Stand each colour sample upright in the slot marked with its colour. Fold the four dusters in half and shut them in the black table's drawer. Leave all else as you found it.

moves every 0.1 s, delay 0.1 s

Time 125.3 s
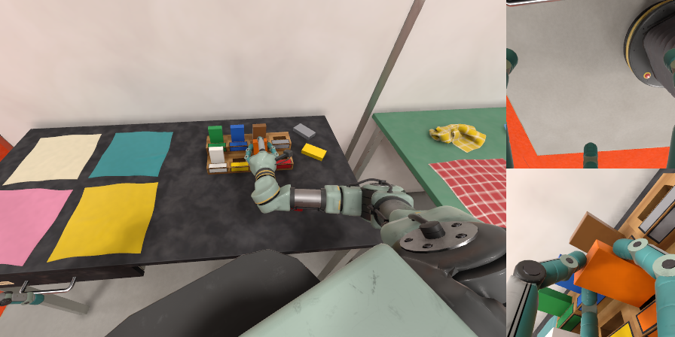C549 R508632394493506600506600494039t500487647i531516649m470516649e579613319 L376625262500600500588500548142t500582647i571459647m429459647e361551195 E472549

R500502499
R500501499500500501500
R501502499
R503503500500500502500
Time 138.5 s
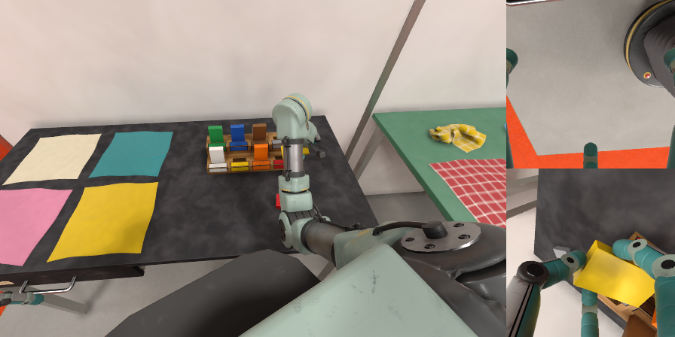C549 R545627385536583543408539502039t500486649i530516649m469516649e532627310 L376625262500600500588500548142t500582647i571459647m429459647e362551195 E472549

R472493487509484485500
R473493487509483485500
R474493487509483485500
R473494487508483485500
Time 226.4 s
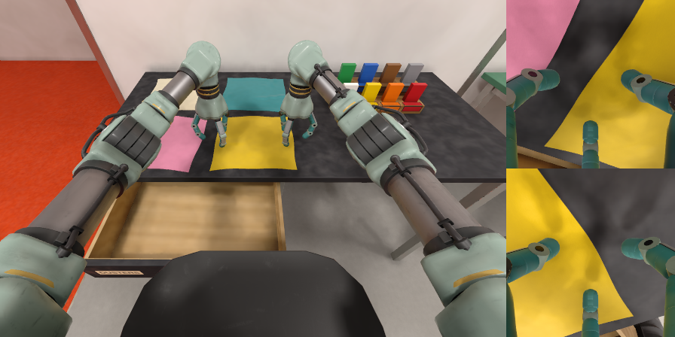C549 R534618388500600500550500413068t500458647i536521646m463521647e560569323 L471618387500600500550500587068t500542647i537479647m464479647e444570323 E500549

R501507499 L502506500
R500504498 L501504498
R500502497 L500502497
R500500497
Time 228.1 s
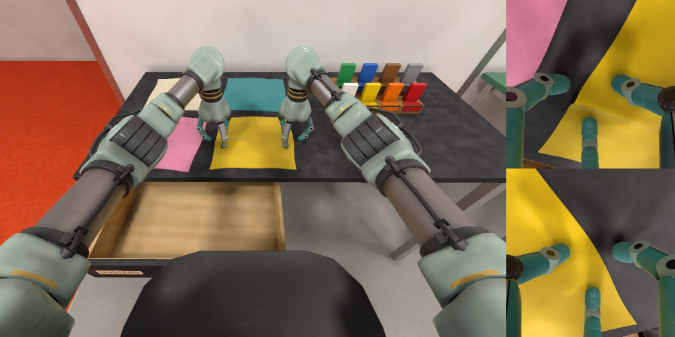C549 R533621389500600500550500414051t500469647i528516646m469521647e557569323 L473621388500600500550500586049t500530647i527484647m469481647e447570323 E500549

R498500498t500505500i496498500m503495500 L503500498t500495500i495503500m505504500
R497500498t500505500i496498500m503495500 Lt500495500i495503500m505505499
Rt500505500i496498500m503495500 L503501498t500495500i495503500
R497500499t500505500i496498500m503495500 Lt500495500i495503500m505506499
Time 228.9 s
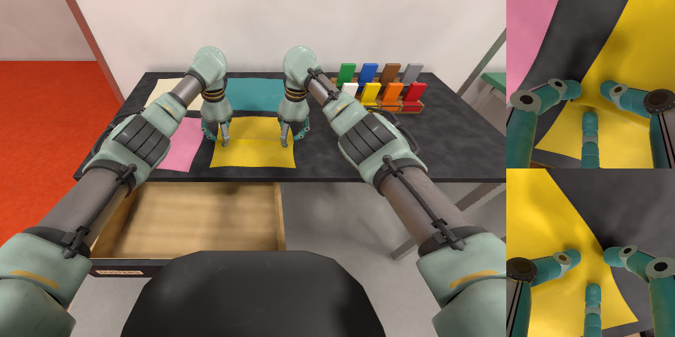C549 R531621389500600500550500414033t500481647i519511646m473519647e556569323 L474621389500600500550500586026t500519647i516491647m477486646e448570323 E500549

Rt500505500i496497500 L503500496t500494500i495503500m504502501
R497500498t500505500i496498500m504494500 Lt500494499i495503499m504503500
R497500498t500505500i496498500m504494500 L503501496t500494499i495503499m504503500
R497500498t500506500i496498500m500497500 Lt500494500i495503500m505503500
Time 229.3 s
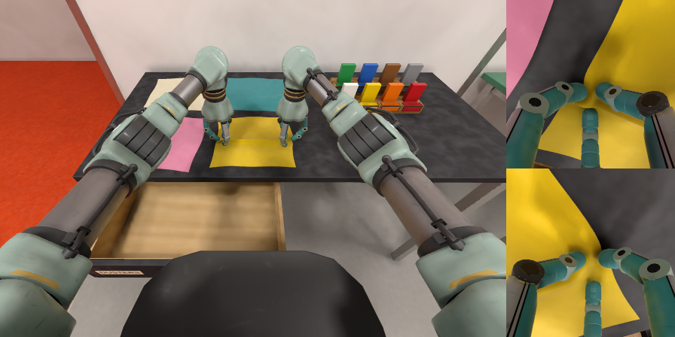C549 R531621389500600500550500414024t500486647i515508647m476517647e556569323 L475621389500600500550500586016t500514647i510494647m481488647e448570323 E500549

Rt500506500i495498500 L502500497t500495500i495503500m504503500
Rt500506500i495497500 Lt500495500i495503500m504504500
R499500497500501500500t500507499i495497499 Lt500493499i498502498m505504499
Rt500502499i495497500 Lt500493499i498502498m505503499
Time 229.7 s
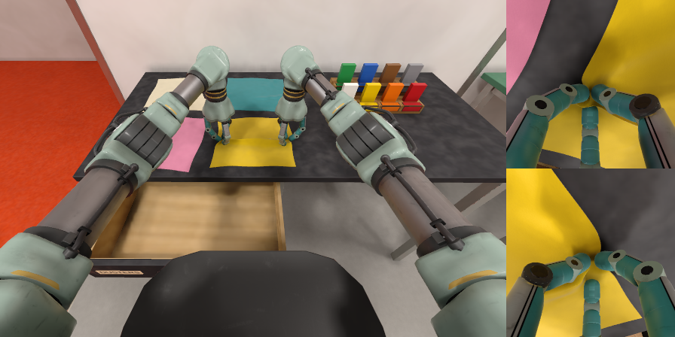C549 R530621389500600500550500413016t500492648i511506647m477515647e555568323 L476621388500600500550500586008t500509648i508494648m485491647e449569323 E500549

Rt500500499i495497500 Lt500498499m505503500
Ri495497500 Lm504503500
Ri494497499 Lm505503500
R499501497t500501499i497499498m502498499 Lm506504499
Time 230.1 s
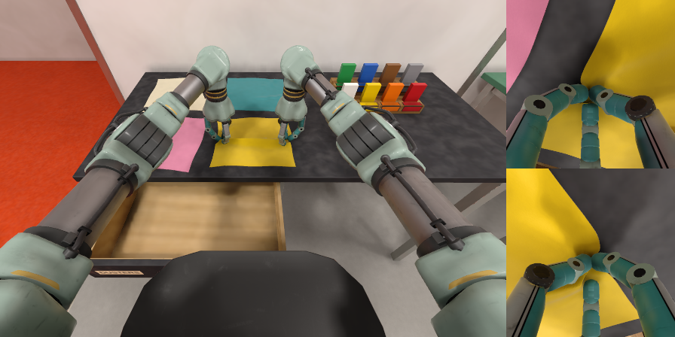C549 R530621389500600500549500413012t500493647i507504648m477514647e555568323 L476621388500600500550500586005t500507648i509494648m489493647e449569323 E500549

Rt500511494i486492490m514491494 Lt500494497i493505496m507504496
Rt500520488i475487480m525485486 Lt500484491i480512487m518511487
Rt500525483i470482472m530483480 Lt500476485i470517476m528517477
Ri472481474m520488486 Lt500474482i467519472m532519473
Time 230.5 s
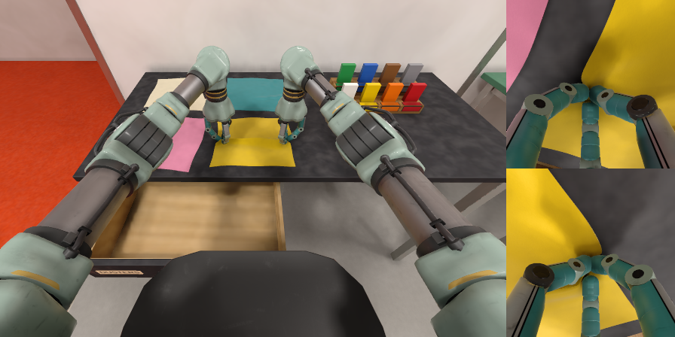C549 R530621389500600500549500413001t500495646i504505646m488507642e555568323 L476621388500600500550500586003t500506647i509495648m490493647e449569323 E500549

Ri472480474m515491490
Li470518473
hold
Rm516492489
R500497497 L499499497
R500494497 L499496497
R500491496 L500493496
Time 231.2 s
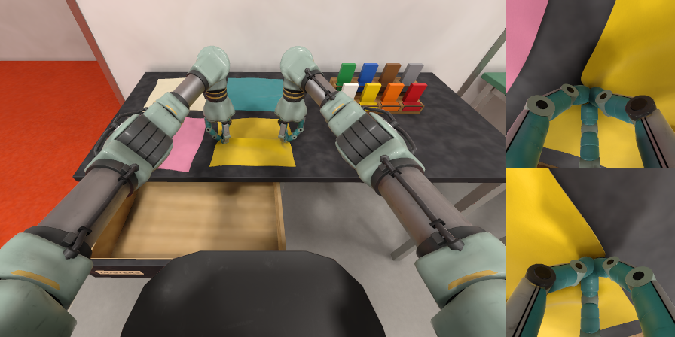C549 R530621389500600500549500413000t500497645i503506646m492504640e555569323 L476621388500600500550500586001t500505646i506496647m490493647e449569323 E500549

R500488495i472479474 L500490495m531519474
R501486494t500522485 L500487494
R501485493 L499485493
R501484492t500500502i500495501m493505507 L499484493
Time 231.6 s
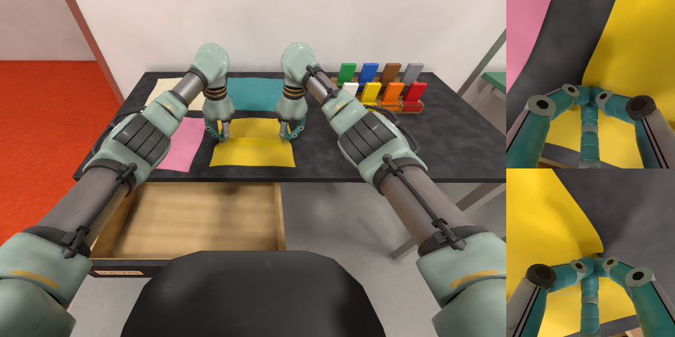C549 R530618388500600500549500413000t500497645i502506646m492504640e556568323 L476619387500600500550500586000t500505646i506497646m490493647e448569323 E500549

R500485493t500502501i498494500m495504506 L500485493
R500489494t500500501i501496500 L500488494
Rm501500502
Rm503498501
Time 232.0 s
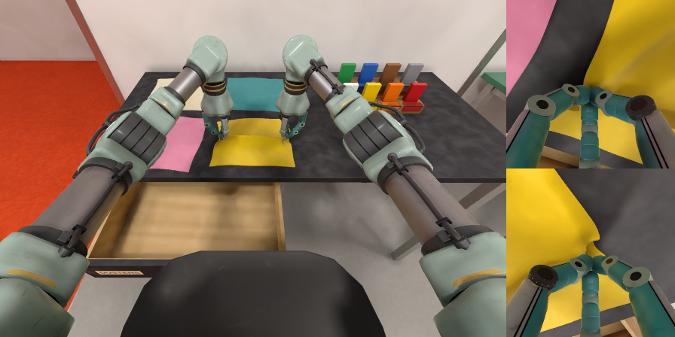C549 R530614387500600500550500413002t500494648i504506648m487507646e558567323 L476614386500600500550500586000t500505646i506497646m490493647e446568323 E500549

Rm504498500
Rm504497500
Rm505497500
Rt500499499i501498499m504498500
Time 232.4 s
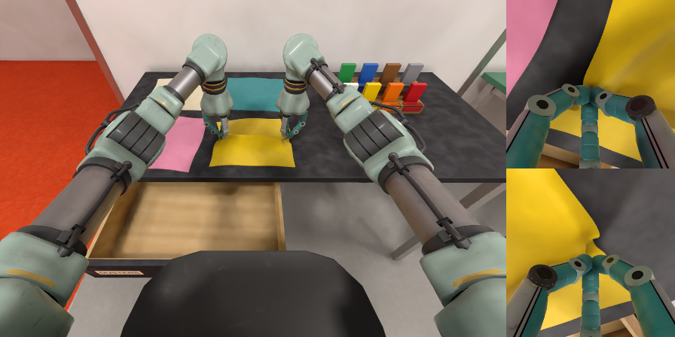C549 R530614387500600500549500413001t500494648i505506648m490506647e558567323 L476614386500600500550500586000t500505646i506497646m490493647e446568323 E500549

Rt500490499i508502498m496503499
R501499498t500484500i515507499m488507499
R501500498t500476499i521511499m480512499
R501501498t500476499i525514500m476514500
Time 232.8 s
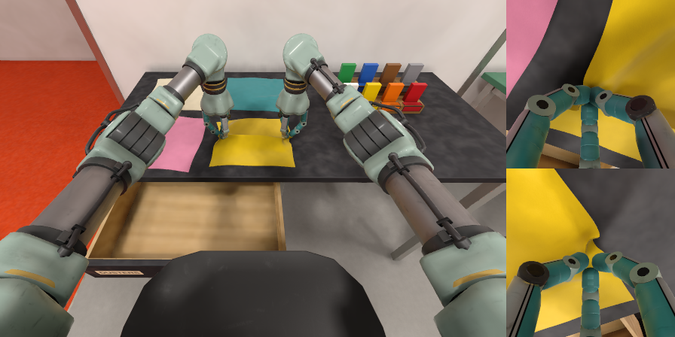C549 R530614387500600500549500413010t500486647i511507646m489506646e558567323 L476614386500600500550500586000t500505646i506497646m490493647e446568323 E500549

R501501498t500473499i524514500m476514500
R501501498m483510500
R501501498
hold
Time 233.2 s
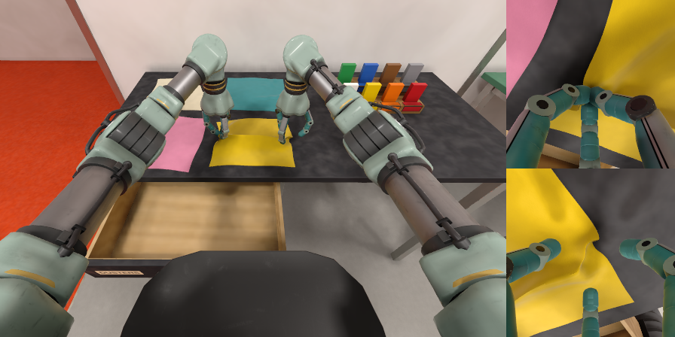C549 R530615387500600500549500413071t500456647i537522647m463521647e558567323 L476614386500600500550500586000t500505646i506497646m490493647e446568323 E500549

R501501497i502501500
R501501498
hold
R501500498
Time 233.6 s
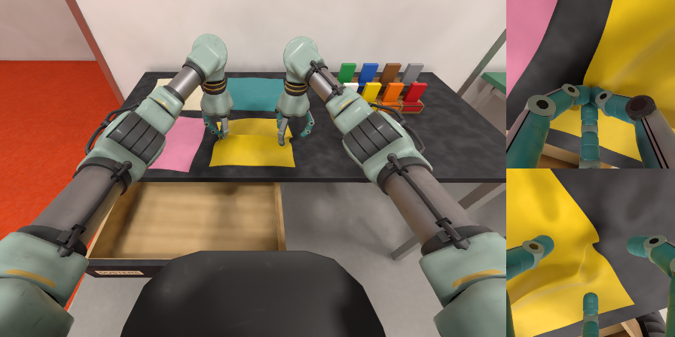C549 R530616387500600500550500413079t500452646i541524647m459524647e558568323 L476614386500600500550500586000t500505646i506497646m490493647e446568323 E500549

R501500498
R502501498
hold
R501501498
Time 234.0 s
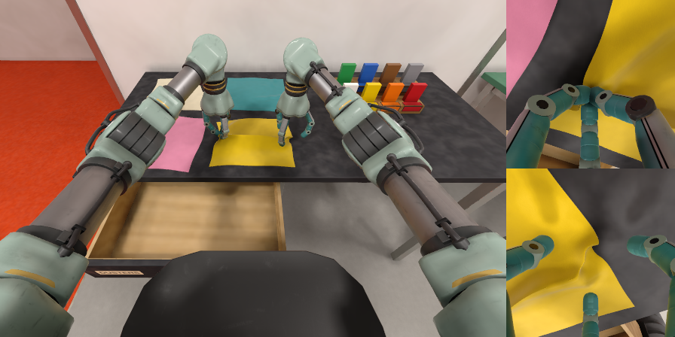C549 R531616388500600500549500413079t500452646i541524647m459524647e558568323 L476614386500600500550500586000t500505646i506497646m490493647e446568323 E500549

R501501498
hold
R501501498
hold
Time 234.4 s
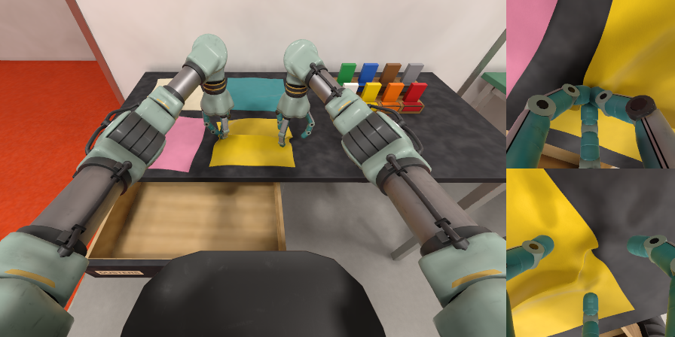C549 R531617388500600500549500413079t500452646i541524647m459524647e557568323 L476614386500600500550500586000t500505646i506497646m490493647e446568323 E500549

R501502497
R501502497
R501504497
R501504497
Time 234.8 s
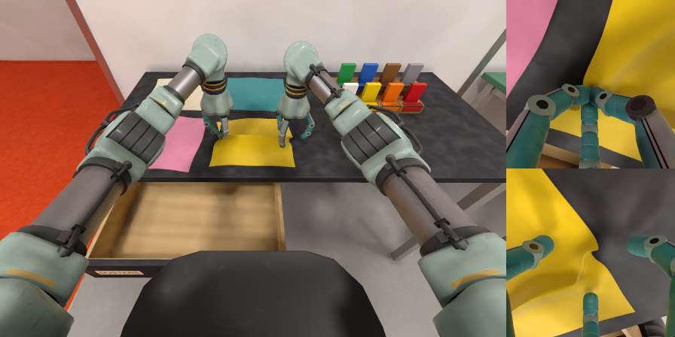C549 R531618388500600500549500413079t500452646i541524647m459524647e557569323 L476614386500600500550500586000t500505646i506497646m490493647e446568323 E500549

R500505497
R500504497
R500504497
R500503497
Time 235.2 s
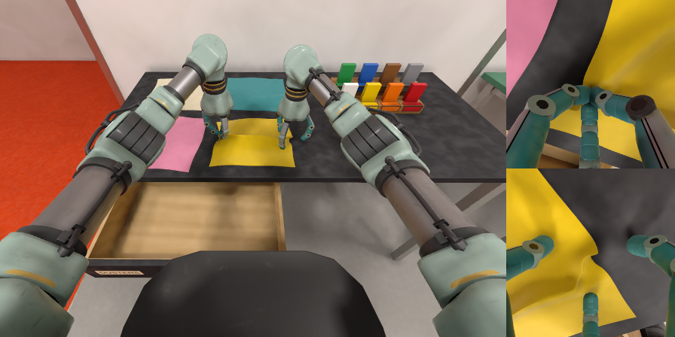C549 R531620388500600500549500413079t500452646i541524647m459524647e557570323 L476614386500600500550500586000t500505646i506497646m490493647e446568323 E500549

R500502497 Lt500476483
R500502497
hold
Rm499500500
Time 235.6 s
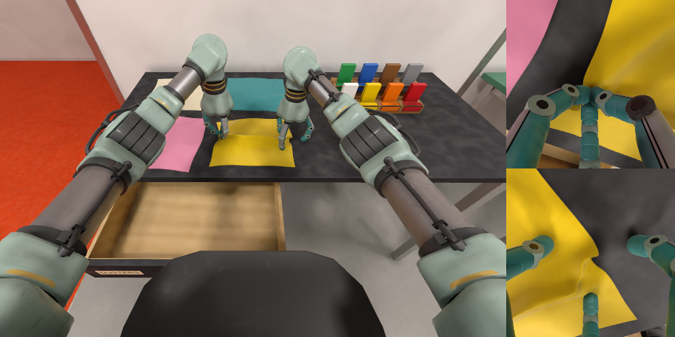C549 R531621388500600500550500413079t500452646i541524647m459524646e557570323 L476614386500600500550500586000t500505646i506497646m490493647e446568323 E500549

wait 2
Rt500505500i496497500m504498501
R499502497
R498502497
R498502497t500505500i496497500m504497500
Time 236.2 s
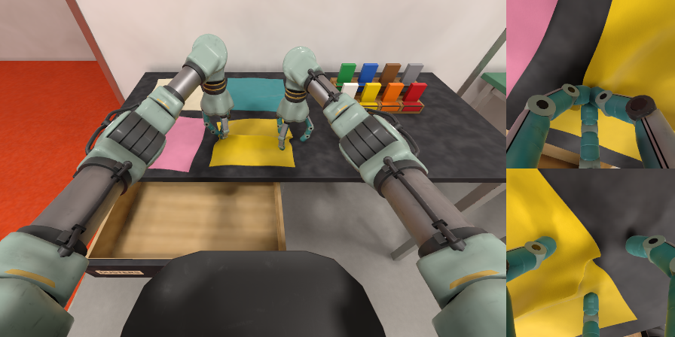C549 R531621388500600500550500413075t500455647i540523647m460524647e557570323 L476614386500600500550500586000t500505646i506497646m490493647e446568323 E500549

R498502497t500505500i496498500m504497500
R497502497t500505500i496498500
Rt500505500i495498500m499499500
R497502497t500505500i495498500m499498500
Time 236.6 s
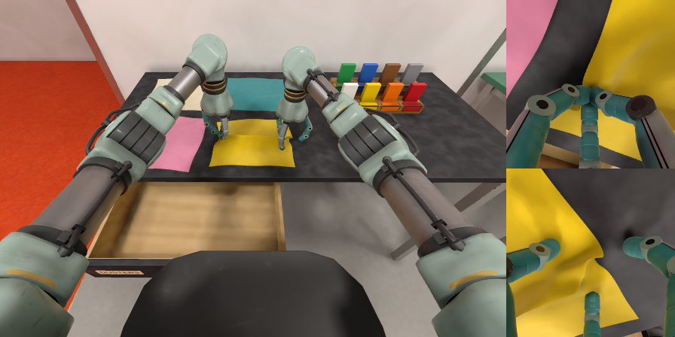C549 R530621388500600500550500413071t500459647i538522647m462525646e556570323 L476614386500600500550500586000t500505646i506497646m490493647e446568323 E500549

R497502497t500505500i496497500
R496502497t500506500i496497500
Ri496497500
R496502496t500506500i495497500
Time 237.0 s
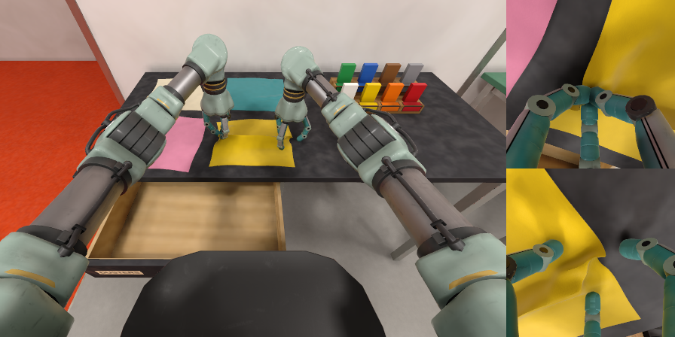C549 R530621389500600500549500413066t500462647i534520647m462525646e556569323 L476614386500600500550500586000t500505646i506497646m490493647e446568323 E500549

R496502496t500506500i495497500
R496502496t500506500i495497500
R496502495t500501500i495497500
R496502495t500500499i495497499
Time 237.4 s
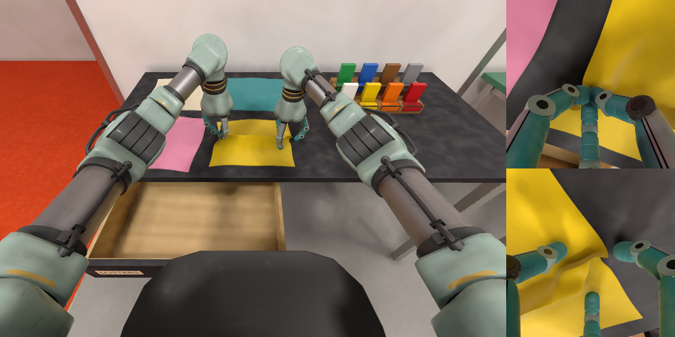C549 R529621389500600501549501413059t500466647i529517647m462524646e555569323 L476614386500600500550500586000t500505646i506497646m490493647e446568323 E500549

R496502495i495497499
R495502496i495497500
R495502496
Ri497498501
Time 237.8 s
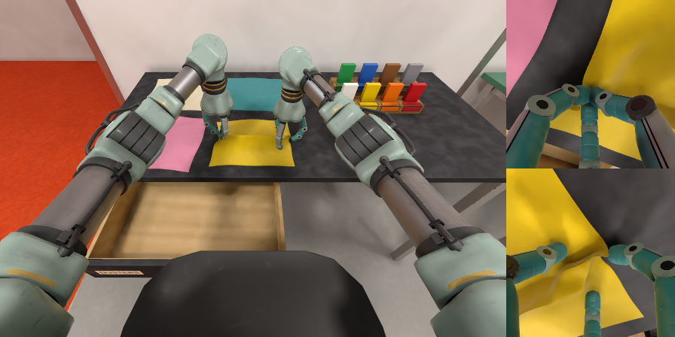C549 R528621389500600500549500413054t500466646i523514646m464524646e554569323 L476614386500600500550500586000t500505646i506497646m490493647e446568323 E500549

R495502496i496497500
hold
R495502497i494497499
R495502497
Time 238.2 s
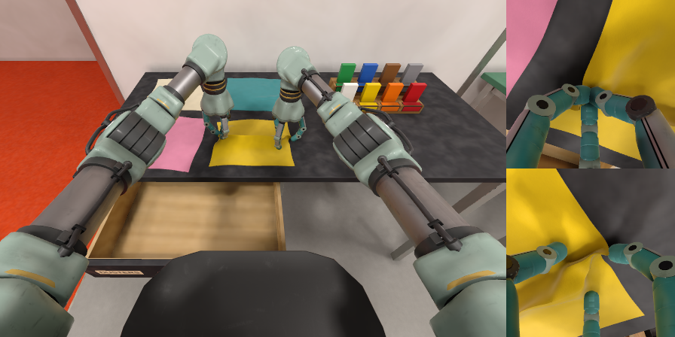C549 R528621389501600500549499413055t500466646i525514647m462523646e553569323 L476614386500600500550500586000t500505646i506497646m490493647e446568323 E500549

R494502497i494497499
Ri494497499
R495502496
Ri495497500
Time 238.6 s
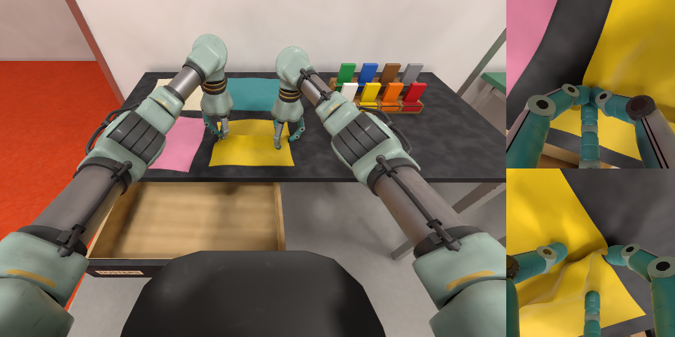C549 R527621389501600500550499413052t500466646i521512647m463524646e552568323 L476614386500600500550500586000t500505646i506497646m490493647e446568323 E500549

Ri495497500
hold
Ri495497500
Ri494497499
hold
Ri493496499
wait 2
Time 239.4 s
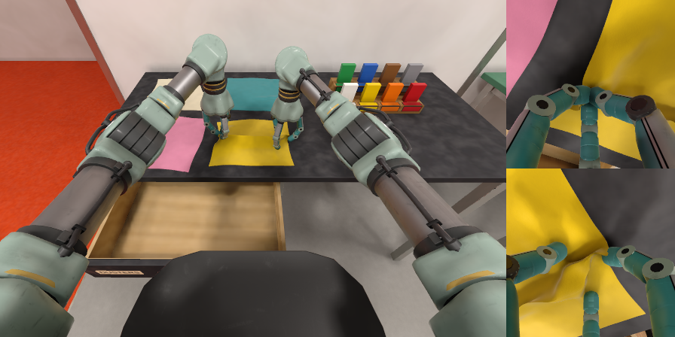C549 R527621389501600500549499413051t500466646i518511648m461523646e553569323 L476614386500600500550500586000t500505646i506497646m490493647e446568324 E500549

Ri493496498
Ri493496498
hold
Ri494497499
Ri495497500
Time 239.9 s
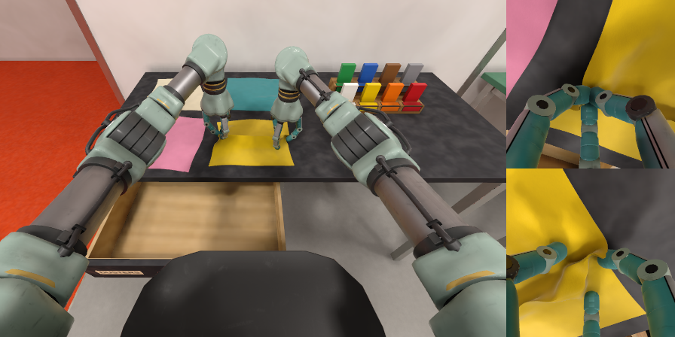C549 R527621388501600500550499413046t500466646i514508647m463523646e553569323 L476614386500600500550500586000t500505646i506497646m490493647e446568323 E500549

Ri496498500
Ri496497500
Ri495497500
hold
Ri494497499
Ri494496499
Ri493496499
hold
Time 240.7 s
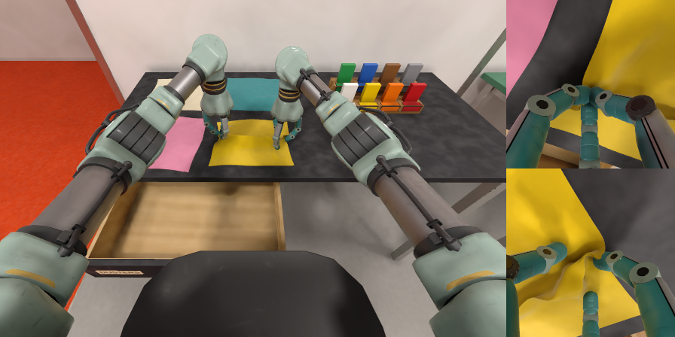C549 R527621389501600500549500413044t500466646i509506648m461523646e553569323 L476614386500600500550500586000t500505646i506497646m490493647e446568324 E500549

Ri492495498
Ri492495498
Rt500503500i491494495m506497500
Rt500514496i479487485m519489496
Rt500524491i471483474m531482489
Rt500525490i473485475m533479486
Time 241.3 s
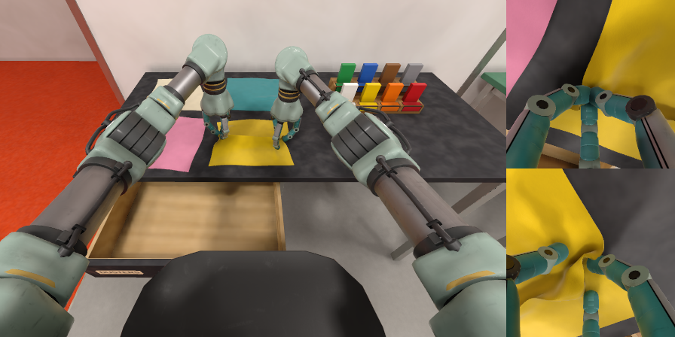C549 R526621388500600500550500413033t500469646i500500645m465523646e552569323 L476614386500600500550500586000t500505646i506497646m490493647e446568324 E500549

Rt500518492i482490485m524485488
Rt500511497i494496498m512493495
Rt500507499i501500505m506496499
Rt500509497m507494497
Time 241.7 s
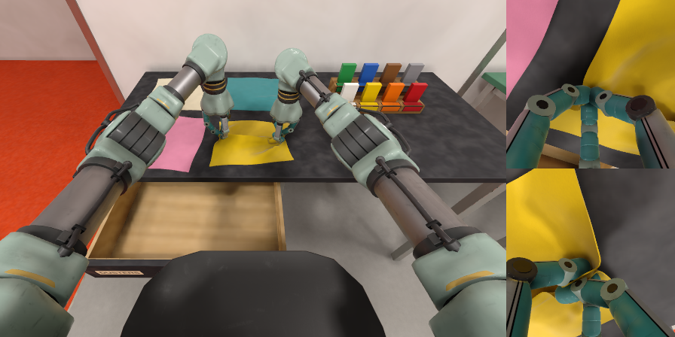C549 R526622388500600500549500413015t500491638i475486624m493506636e553569322 L476614386500600500550500586000t500505646i506497646m490493647e446568323 E500549

Rt500512495i501501501m510492495
Rt500514494i500500499m512491494
Rt500515493
Rt500515492m513489492
Rt500516491m514488490
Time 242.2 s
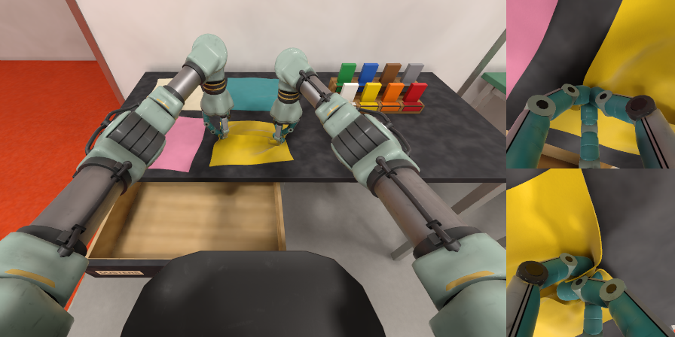C549 R526622388500600500549500413013t500494642i476486627m494508639e553569323 L476614386500600500550500586000t500505646i506497646m490493647e446568323 E500549

Ri500500501m515487490
Rt500516490
Rm515486489
Rt500517489i500500499m515485488
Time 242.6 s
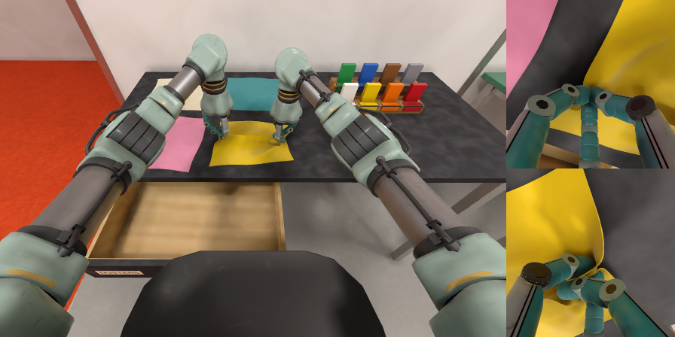C549 R526622388500600500549500413012t500495643i476487627m495509640e553569323 L476614386500600500550500586000t500505646i506497646m490493647e446568323 E500549

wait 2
R501497497i500500501
R501493496
R501487495t500517488m516484487
R502482494t500518488i500500499m517484487 L500497497
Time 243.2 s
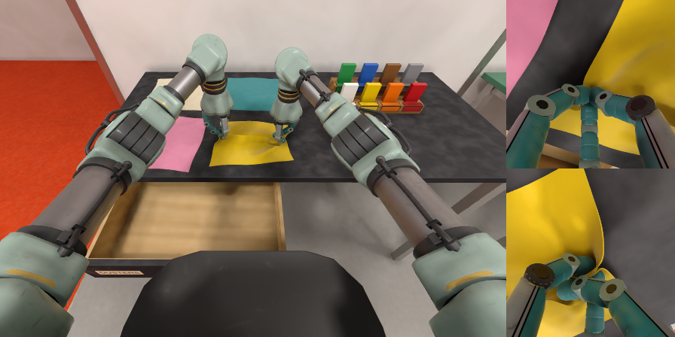C549 R526621388500600500549500413012t500496643i476487627m495509640e553569323 L476614386500600500550500586000t500505646i506497646m490493647e446568323 E500549

R503481493
R504482492
R503482491i501500501 L500495497
R502481491 L499491496
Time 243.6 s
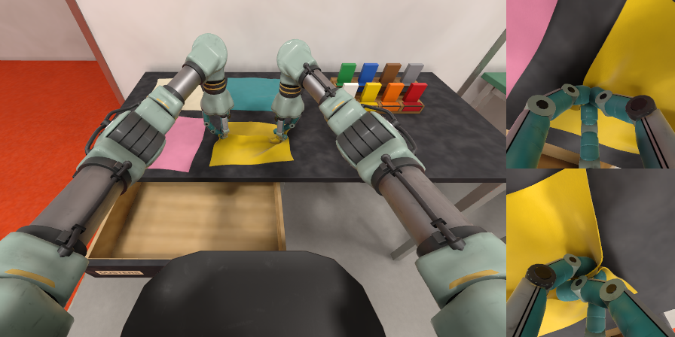C549 R527616387500600500549500413012t500496644i476486626m496511641e555568323 L476613386500600500550500586000t500505646i506497646m490493647e446568323 E500549

R502480491 L499486495
R502480491 L499482493
R501480490 L500481492
R501480490 L500480491
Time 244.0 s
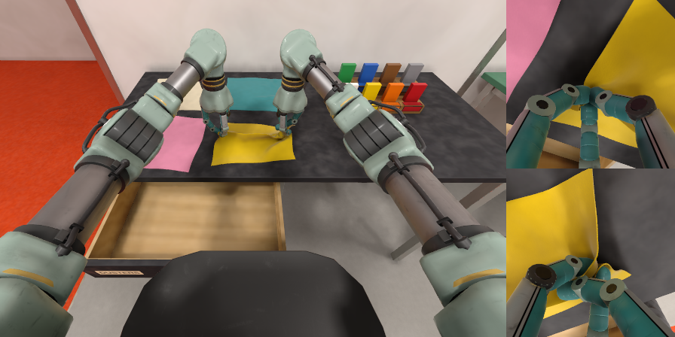C549 R528611385500600500549500413011t500498643i476487627m503511638e559567323 L476610385500600500550500586000t500505646i506497646m490493647e445567323 E500549

R501480491m509482490 L500480491
R501479491 L500480491
R500479491 L500480491
R500479491t500516489 L499480491
